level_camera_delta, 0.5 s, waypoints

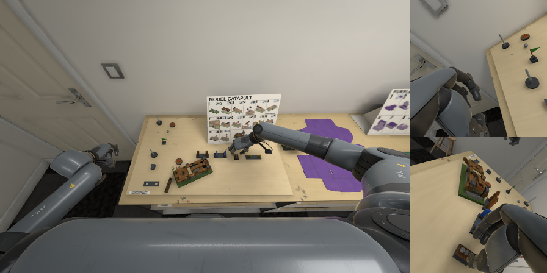R 187 705 363, -1 100 1, -100 -1 0, 26, tips 17 26 123, 25 68 124, 6 68 125, -13 40 67. L -422 590 271, 0 100 0, 27 0 -96, 10, tips 17 -28 108, 26 -65 109, 6 -44 75, -13 -40 66. Base. Head 0 56. Camera 773, 0 83 56, 100 0 0

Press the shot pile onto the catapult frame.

R500507500500500500499t500500500i500500500m500500500r500500501 L500500500500500500501t500501500i500500500m500500499r500500500 B500500500
